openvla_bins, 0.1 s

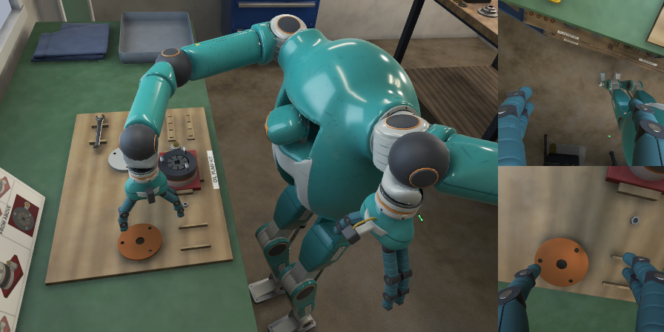R -230 120 918, -7 71 70, 90 -26 35, 114, tips 0 -65 147, 12 65 148, -12 66 148. L 196 161 656, -8 72 69, -43 -65 63, 126, tips 0 75 145, 12 -74 147, -12 -74 147. Base. Camera 822, 7 -72 -69

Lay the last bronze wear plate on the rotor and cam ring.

121 136 125 128 127 127 247 128 128 128 128 128 128 128 128 128 128 128 128 128 128 128 255 128 128 128 128 128 128 128 128 128 128 128 128
